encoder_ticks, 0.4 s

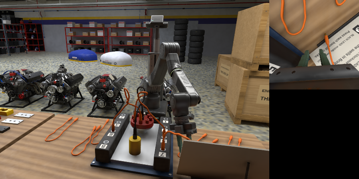R joints -25 52 64 2 38 52, 726 245 86, 38 20 -90, 40 84 36, 32. Torso joints 408. Base. Camera 1448 170 577, -93 -21 -29, -22 98 1
1762,2639,2776,2066,2485,2645,32,408,0,0,2048

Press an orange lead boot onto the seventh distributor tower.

1769,2651,2762,2110,2495,2611,32,408,0,0,2048
